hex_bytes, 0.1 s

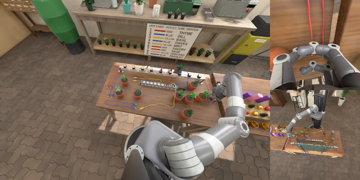R 776 830 363, 11 98 -18, 94 -16 -30, 7, tips 0 -26 159, 30 -25 119, 0 4 164, -30 -25 119. Base. Head 35 61. Camera 857, 0 87 49, 100 0 0

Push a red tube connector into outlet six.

79B8587E0800800800FFF8008008008008008008007F27FA800800800800800800800800
